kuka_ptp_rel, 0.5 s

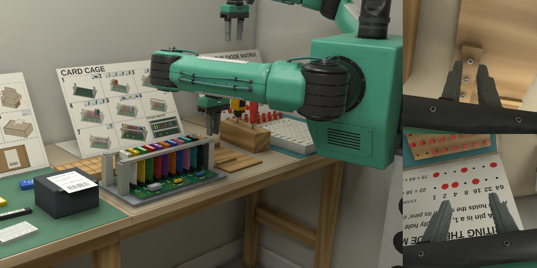R joints 123 41 -112 68 -68 100 -143, 684 -363 347, -1 0 -100, 21 98 0, 50. L joints 90 8 -98 86 -89 82 -112, 567 -69 63, 0 0 -100, 19 98 0, 20. Torso joints 566. Base. Camera -332 1298 549, 54 -79 -29, -82 -58 3

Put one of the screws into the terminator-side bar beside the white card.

R: PTP_REL {A1 -0.04, A2 -0.03, A3 0.00, A4 -0.08, A5 0.00, A6 0.00, A7 -0.06}
L: PTP_REL {A1 -0.16, A2 -0.03, A3 -0.12, A4 -0.01, A5 -0.15, A6 -0.15, A7 -0.77}
